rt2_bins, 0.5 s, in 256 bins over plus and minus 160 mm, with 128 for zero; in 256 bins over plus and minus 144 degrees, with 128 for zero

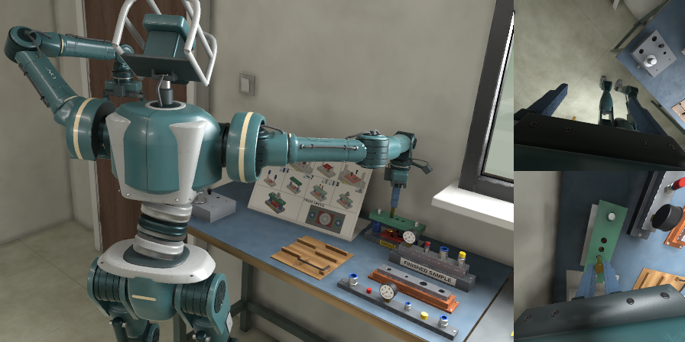R 406 -643 945, -1 0 -100, -100 3 1, 15. L 365 268 1161, 0 0 -100, 0 -100 0, 110. Base. Camera -1138 -439 1597, 92 16 -36, 18 -98 5

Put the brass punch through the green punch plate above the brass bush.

0 128 128 121 128 128 128 255 128 128 128 128 128 128 0 128 128 128
